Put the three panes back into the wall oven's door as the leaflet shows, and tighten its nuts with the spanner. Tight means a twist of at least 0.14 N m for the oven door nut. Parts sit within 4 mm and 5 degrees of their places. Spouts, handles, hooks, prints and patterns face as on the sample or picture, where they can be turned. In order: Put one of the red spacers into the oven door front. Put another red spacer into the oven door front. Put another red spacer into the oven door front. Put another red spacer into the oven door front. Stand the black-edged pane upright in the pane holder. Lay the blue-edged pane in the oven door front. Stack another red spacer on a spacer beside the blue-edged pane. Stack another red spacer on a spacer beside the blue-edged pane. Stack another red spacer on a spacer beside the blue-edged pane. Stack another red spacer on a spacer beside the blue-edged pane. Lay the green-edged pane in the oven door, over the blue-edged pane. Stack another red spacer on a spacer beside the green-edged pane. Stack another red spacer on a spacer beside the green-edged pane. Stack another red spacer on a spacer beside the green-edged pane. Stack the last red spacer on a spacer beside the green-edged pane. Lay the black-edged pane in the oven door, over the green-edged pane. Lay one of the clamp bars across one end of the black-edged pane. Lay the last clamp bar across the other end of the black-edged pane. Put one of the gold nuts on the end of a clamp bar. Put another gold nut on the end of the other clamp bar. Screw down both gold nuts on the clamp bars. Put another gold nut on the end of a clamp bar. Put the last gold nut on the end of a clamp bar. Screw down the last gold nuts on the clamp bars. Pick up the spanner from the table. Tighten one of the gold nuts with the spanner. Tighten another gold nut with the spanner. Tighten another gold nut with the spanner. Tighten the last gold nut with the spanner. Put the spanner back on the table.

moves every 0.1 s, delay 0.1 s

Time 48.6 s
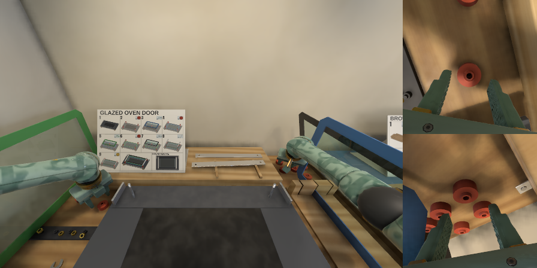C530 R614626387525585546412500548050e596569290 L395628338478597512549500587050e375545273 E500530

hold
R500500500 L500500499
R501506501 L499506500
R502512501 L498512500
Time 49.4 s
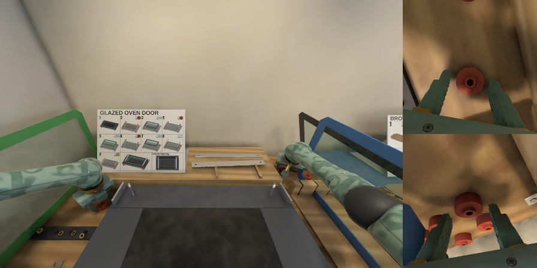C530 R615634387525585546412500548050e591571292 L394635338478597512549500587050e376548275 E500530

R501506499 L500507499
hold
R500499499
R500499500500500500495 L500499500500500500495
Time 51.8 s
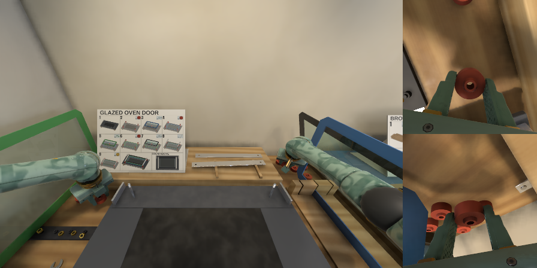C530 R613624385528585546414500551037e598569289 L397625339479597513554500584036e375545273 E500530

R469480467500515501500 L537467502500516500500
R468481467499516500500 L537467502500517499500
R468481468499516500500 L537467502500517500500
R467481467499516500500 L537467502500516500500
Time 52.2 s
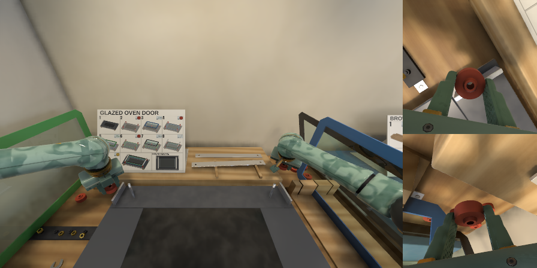C530 R599615371537584539428500569037e606567283 L413610340483597519573500568036e377539276 E500530

R468481467499516500500 L534470501500515500500
R467480467499516500500 L529474501500513500500
R467481467499516501500 L521481501500510500500
R466481467499516500500 L514487500500506500500
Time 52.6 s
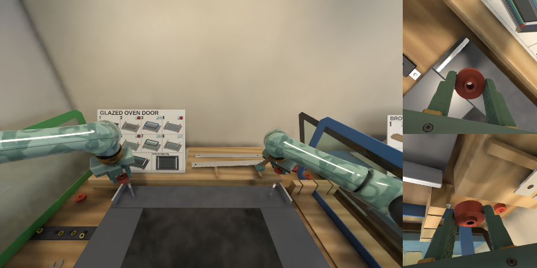C530 R585606357545585529446499584037e606566284 L427598341487597522586500550036e381533280 E500530

R466480467499515500500e490473514 L507494499500503499500
R466480467499515500500e488463515
R470482469499515501500e486457514 L499499500500500500500
R474484472499514501500e486458511
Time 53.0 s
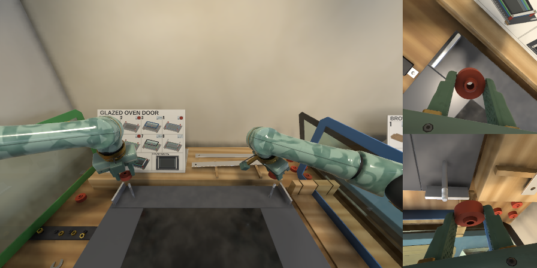C530 R570598343550585519466499594037e602555290 L430595340489597522588500547036e383531281 E500530

R481488479499510500500
R487492487499506500500
R493496493499504500500
hold
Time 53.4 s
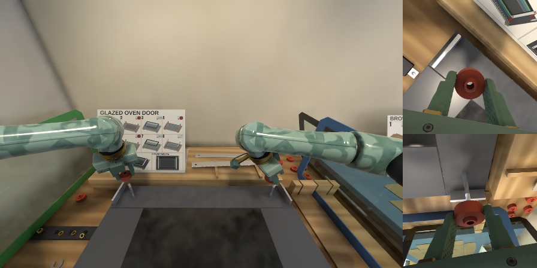C530 R563594336552585512478499598037e597542293 L430595341488597522588500547036e383531281 E500530

hold
R507504501 L501506498
R514508502 L502513496
R517511503 L502514496
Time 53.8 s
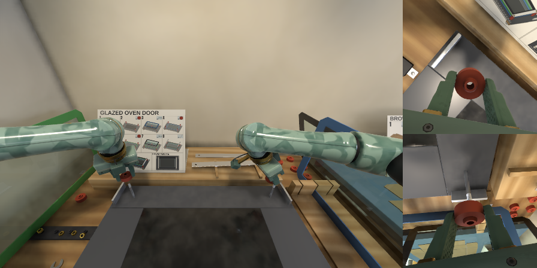C530 R565595336552585511480500598037e597542293 L430597340488597522588500547036e383532281 E500530

R516512502 L501512497
R509512501 L500512498
R503513500 L500512499
R501515500 L500515499
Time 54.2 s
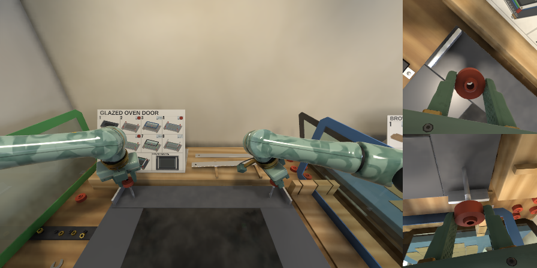C530 R570601337552585511479500598037e601547291 L430603339488597522588500547036e383534281 E500530

R500517500 L500520500e503506504
R500523499 L500524500
R500528499 L500527499
R500530499 L500526499
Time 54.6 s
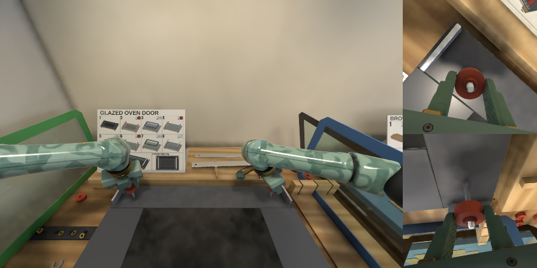C530 R570610337552585511479500598037e601553291 L430613339488597522588500547036e384538283 E500530

R499527499e498523497 L500522499
R499519499 L500516499
R500512499500500501513 L501511499500500500514
R499505499
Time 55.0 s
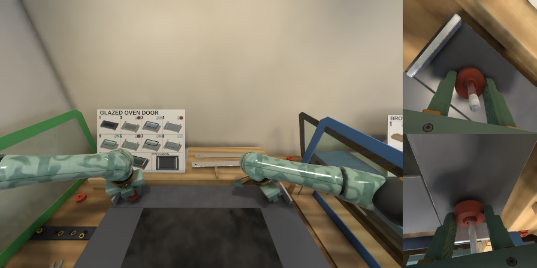C530 R570621337552585511479500598037e600562290 L430622339488597522588500547036e384543284 E500530

R500501499
hold
hold
hold
R500491499 L500494500
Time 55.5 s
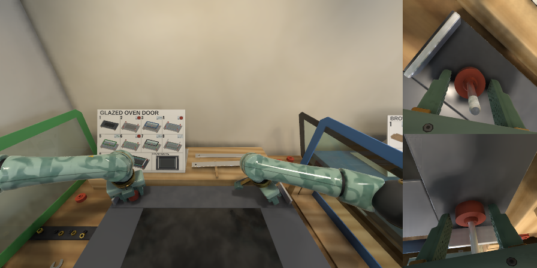C530 R570622337551585511479500598050e600563289 L430623339488597522588501547050e385544284 E500530

R500480499500500500495 L500488499
R500468500 L504485495
R500459500500500500495 L508485491
R501456502501504501500 L513490485
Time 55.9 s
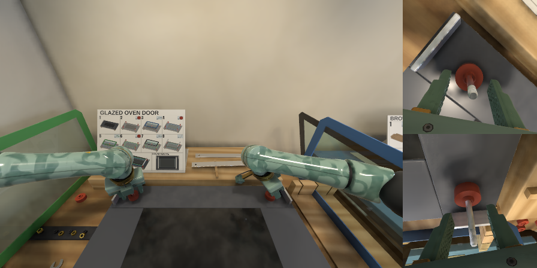C530 R570611337551585511479500598040e601558290 L431618338488597522588500547050e384542284 E500530

R503459504503508503495 L516496482
R504475507504512505500 L514500485
R505491510505514507495 L510500490
R505498511505515507500 L505500495
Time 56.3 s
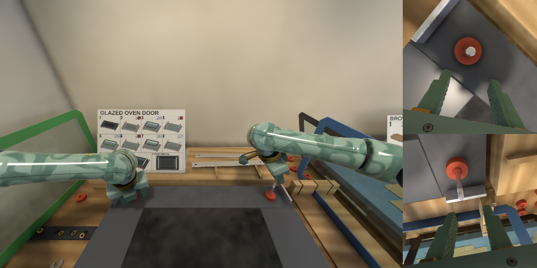C530 R571597339547588509493494600030e602546290 L438616332488597522588500547050e385540285 E500530

R505499510506516507496
R505499510506516507500
R506499510506516507500 L500499499
R505499510506516507500
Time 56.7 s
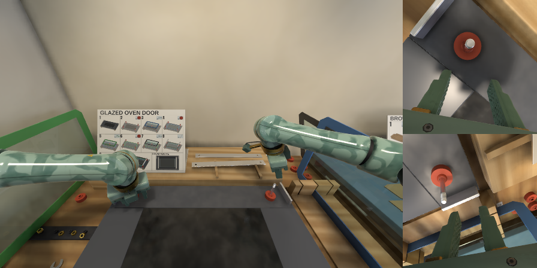C530 R574597344539592506519486597026e603546290 L438617331488597522588500547050e386539285 E500530

R505499510506515507500
R505498510506515507500e502505499
R505498511506516506500
R506499511507516505500
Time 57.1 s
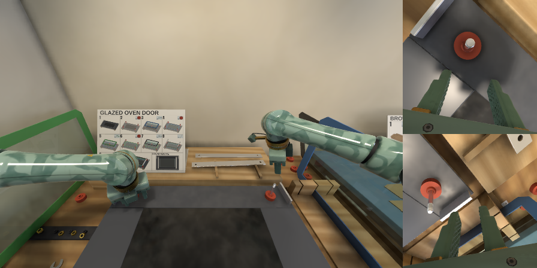C530 R576597349531595505543481588026e604547289 L438616331488597522588500547050e386539285 E500530

R506498511508515505500
R506498511508515504500
R506498511508516504500
R505498511508515503500
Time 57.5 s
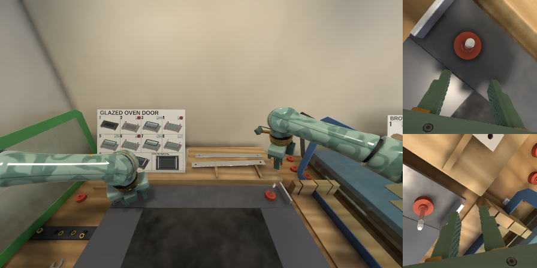C530 R579596354526596510564475572026e604547289 L438616331488597522588500547050e385539285 E500530

R506498511508515502500
R507498512508515502500
R507498512509515502500
R507498511510516501500
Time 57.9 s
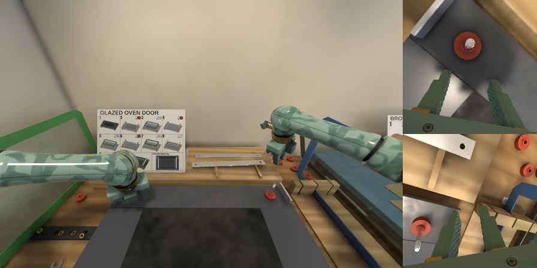C530 R582595360525596515580470552026e604547289 L438616331488597522588500547050e386539285 E500530

R507497511509516500500
R507497512509515500500
R507497512509515499500
R508497511510516499500
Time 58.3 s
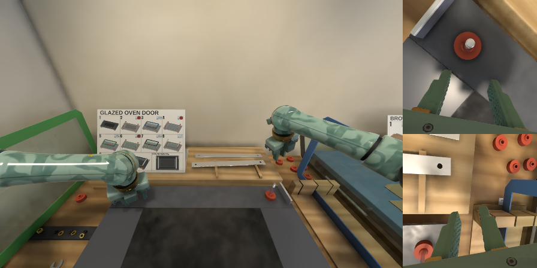C530 R585595365529593522590465526026e604547289 L438616331488597522588500547050e386539285 E500530

R508497511510516499500
R507497511509515499500
R507497511509515499500
R507497510509514499500
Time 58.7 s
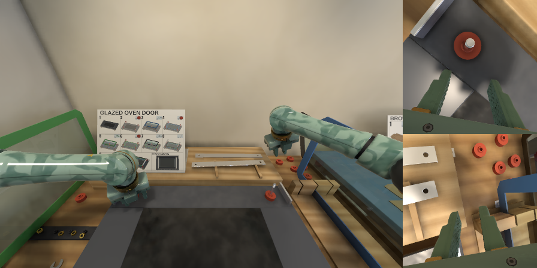C530 R589593370537589527593462498026e601547291 L438616331488597522588500547050e386539285 E500530

R507498509508513499500
R505498506506509499500
R503498504504506500500
R502498502502503500500
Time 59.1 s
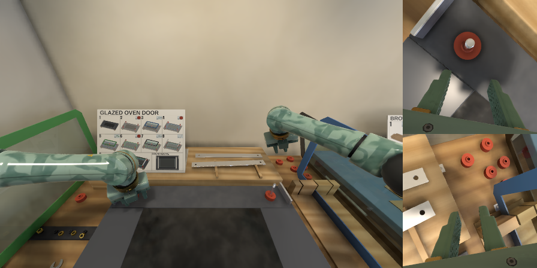C530 R591593374543586529590462479026e599547292 L438616331488597522588500547050e386539285 E500530

R500499500
hold
hold
R500499499
R500495499e499498499 L500496499e500497498
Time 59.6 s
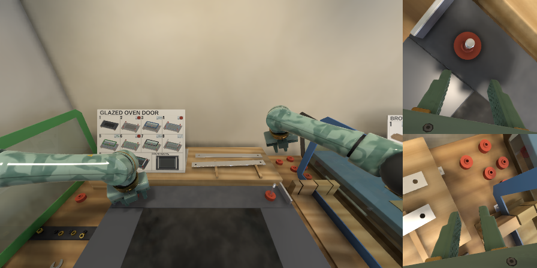C530 R591593374543585529590462477026e598547293 L438616331488597522588500547050e386539285 E500530

R500489499e497496498 L500489499e500493497
R500483498e495491497 L500483499e500489495
R500479499e494487496 L500479499e501485494
R500474499501500500500e493484497 L500475500501500500500e501482494
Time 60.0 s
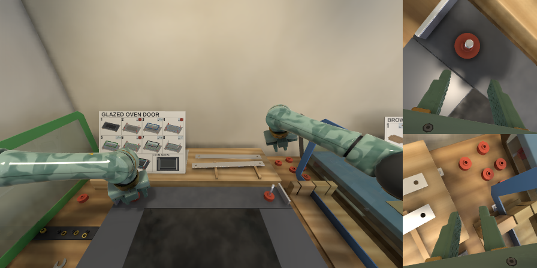C530 R591592375543585529590463477026e597549293 L438616332488597522588500547050e386540285 E500530

R500472499e493483497 L500473500e501480494
R499477499e492484497 L500477499e501482495
R500480499e492484497 L500480499e502483496
R500479500e492482497 L500479500e502481496
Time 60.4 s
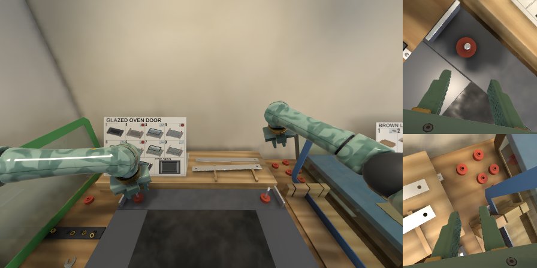C530 R591590379543585530590463476026e594551296 L438614336488597523588500547050e386541287 E500530

R500479500e491482498 L500479500e502481496
R500480499e492483498 L500480499e502482496
R500480499e492482498 L501480500e502482496
R500479500e491482498 L501479500e502482496
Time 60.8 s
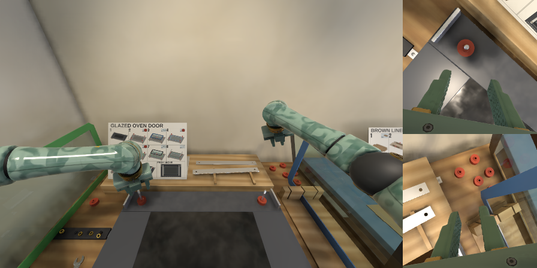C530 R592590383543585530590463477026e590552299 L438615340488597523588500547050e387542289 E500530

R500478500e491481498 L500478499e501481496
R499479499e491481498 L499479500e501481496
R500479499e490482498 L500478500e502482497
R500479500e489482499 L501478499e502482497
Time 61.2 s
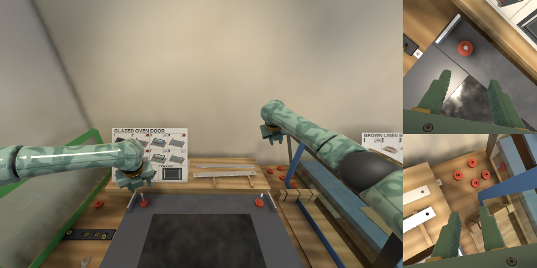C530 R592591386543585530590463476026e587554301 L438615344488597523588500547050e388544290 E500530

R500482500500500500500e489483499 L500482500e502483497
R499487500e489485499 L500487500e502487498
R500493500e493494499 L500492500499500500500e500495499
Re497502500
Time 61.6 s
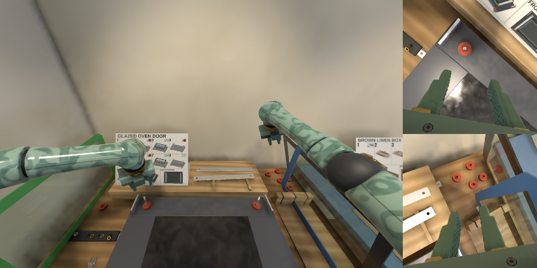C530 R592593389543585529590463476026e582556303 L439617346488597523588500547050e389547292 E500530

L500500499
R500498500500500500500
hold
hold
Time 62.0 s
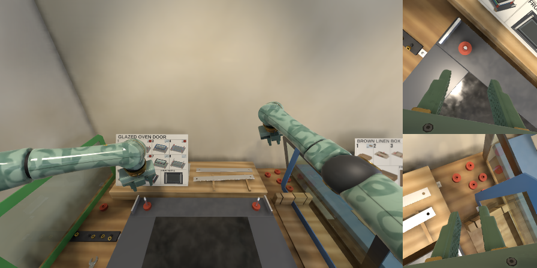C530 R592594389543585529590463477026e581557303 L438617346488597522588501547050e389547292 E500530

B500499501
B499494503
B498486506
R502499499500500500500 B498477510
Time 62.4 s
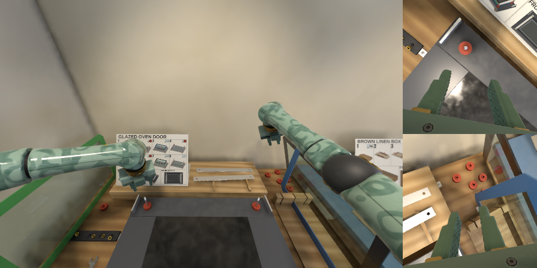C530 R592594389543585529590462477026e581557303 L439618346488597522588500547050e390547292 E500530

B497469514
B497463517
B496458519
B496454521
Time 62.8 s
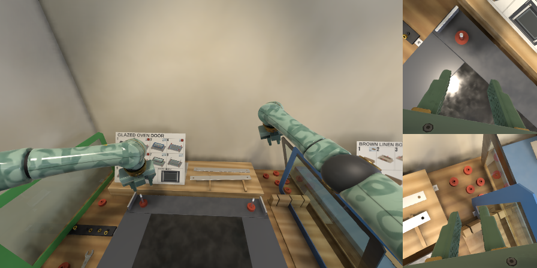C530 R592594390543585529590462477026e581557303 L438617346488597522588501547050e389547292 E500530

B495450523
B495446524
B495446525
L501499500 B496447524
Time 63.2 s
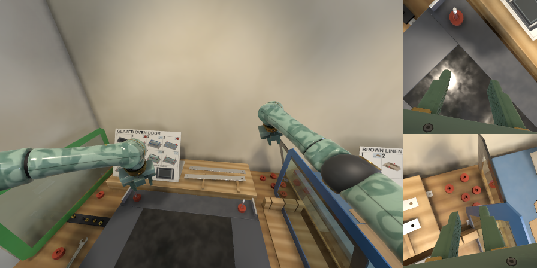C530 R592594390543585529590462477026e581557303 L439617346488597522588500547050e389547292 E500530

B496448523
B496453522
B495456521
R499499499 B496461517
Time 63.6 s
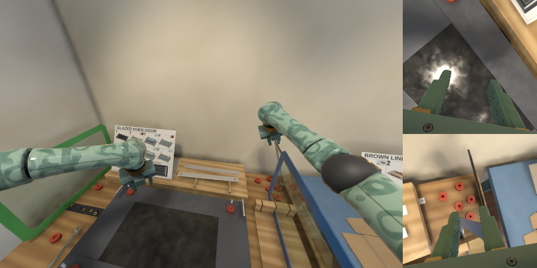C530 R592594390543585529590463477026e580557303 L438617346488597522588501547050e389547292 E500530

B497468514
B498476511
B498484508
B499491504
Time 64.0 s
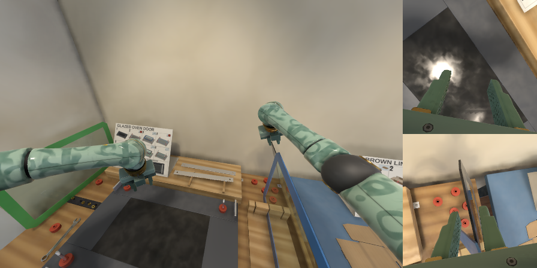C530 R591594390543585529590463477026e580557303 L438617346488597522588501547050e388547292 E500530

hold
hold
hold
hold
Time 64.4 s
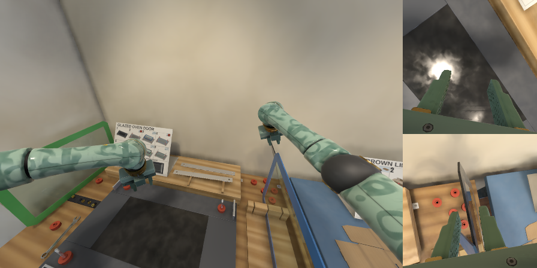C530 R592594390543585529590463477026e581557303 L438617346488597522588501547050e389547292 E500530

hold
R496495496
R492491494
R494493496
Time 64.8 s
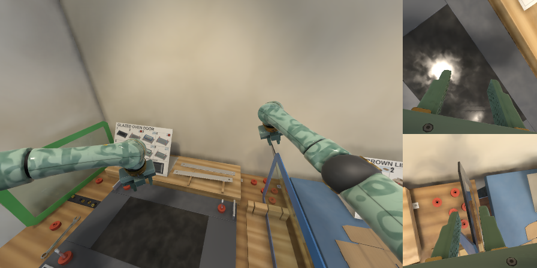C530 R591593389543585529590463477026e581558303 L438617346488597522588501547050e389547292 E500530

R498497499500499500500
R502503503
R505507506
R504504504
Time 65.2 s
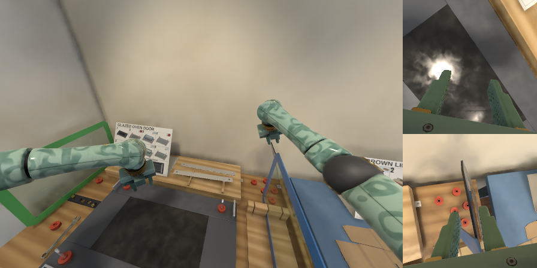C530 R590592389543585530590463478026e581558303 L438617346488597522588501547050e389547292 E500530

hold
R500499500
hold
hold
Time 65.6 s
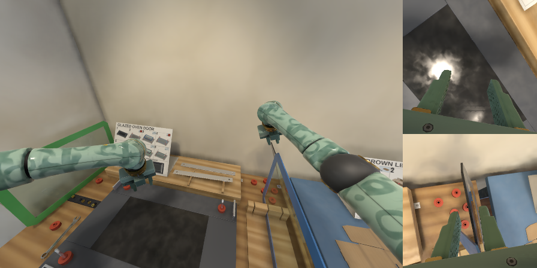C530 R591593390543585530590463477026e580557303 L438617346488597522588501547050e389547292 E500530

R503506500
R506513500
R508518500501501500500
R508519500
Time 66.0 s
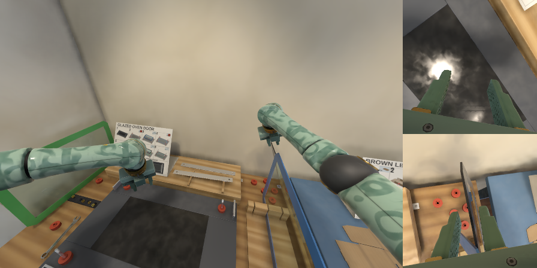C530 R592596390543585530590462477026e580558303 L438617346488597522588501547050e389547292 E500530

R507517500
R506515500
R506514499
R505511499
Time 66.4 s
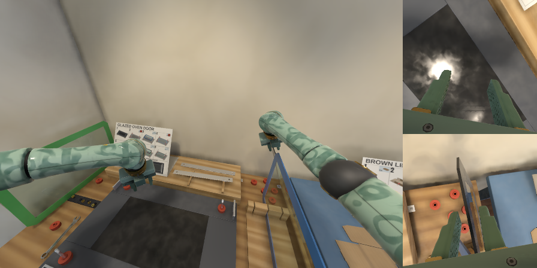C530 R595604391543585530590463476026e580561302 L438617346488597522588501547050e389547292 E500530

R503506500
hold
hold
R500499499500500499474
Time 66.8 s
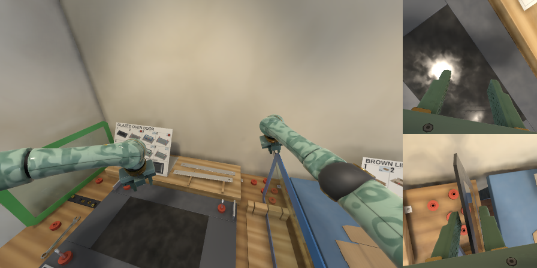C530 R597607391543585530590463476026e580562302 L438617346488597522588501547050e389547292 E500530

hold
hold
hold
hold
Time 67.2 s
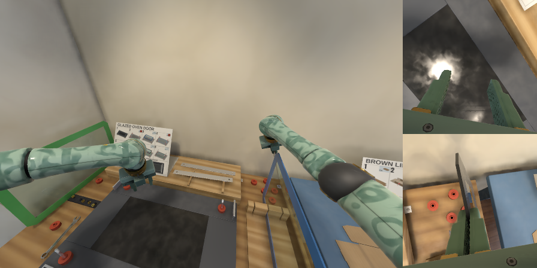C530 R596608390544585530589462476003e580563302 L438617346488597522588501547050e389547292 E500530

hold
R508496498501500503500
R514494496501500505500
R518493495501500507500
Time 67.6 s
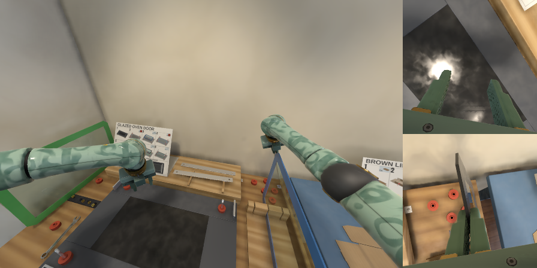C530 R598607390542586530590465476004e582563301 L439617346488597522588501547050e389547292 E500530

R519493495501500507500
R520494495502500507500
R520494495501500507500
R520495495501500507500
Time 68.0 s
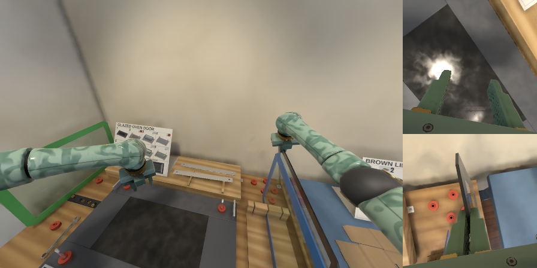C530 R606604388532589533594475476004e591563298 L438617346488597522588501547050e389547292 E500530

R520495495501500507500
R519496495501500507500
R519497495501500507500
R519497495501500507500
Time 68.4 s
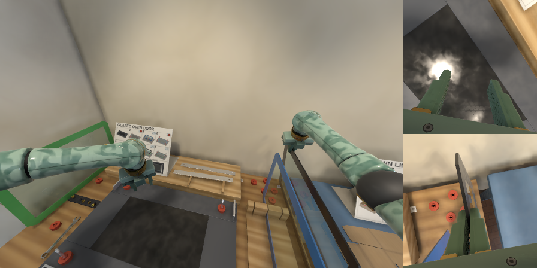C530 R615602386522591536596486475004e597562295 L438617346488597522588501547050e389547292 E500530

R519498495501500507500
R517498496501500506500
R514498497501500505500
R508498498
